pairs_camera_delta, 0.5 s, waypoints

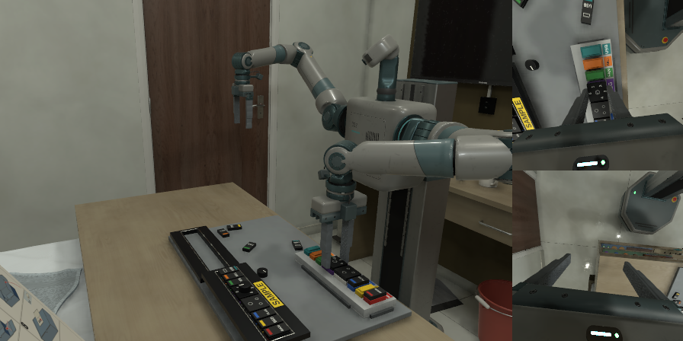R -58 -206 1721, 0 96 28, 40 26 -88, 128. L 193 218 971, -1 96 29, 90 -12 43, 44. Base. Camera 545, 1 -96 -28

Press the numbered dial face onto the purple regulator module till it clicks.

R: position x=+0 y=+0 z=+0 | L: position x=+0 y=+13 z=+5 rotation rx=+0.1 ry=+0.0 rz=-0.1 grip=-13 | base forward=+0 left=+0 turn_left=+0.0
